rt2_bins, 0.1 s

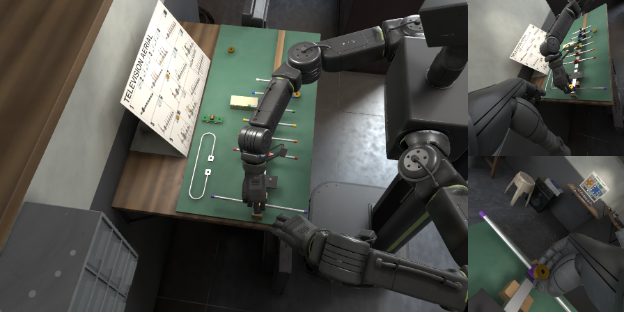R 445 245 74, 0 0 -100, -15 99 0, 22, tips 12 22 104, 20 56 105, 6 56 105, -8 34 55, -18 33 50. L 344 419 302, 0 0 -100, -70 72 0, 81, tips 13 10 103, 18 -89 104, 3 -90 105, -11 -90 102, -24 -88 86. Base. Camera 419 700 1122, 10 -49 -87, -99 -16 -2

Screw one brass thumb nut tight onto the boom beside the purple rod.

0 127 127 127 127 130 89 224 129 136 125 127 123 127 128 124 126 128 128 127 128 128 127 128 128 128 128 128 128 0 128 128 128 128 128 128 128 128 128 128 128 128 128 128 128 128 128 128
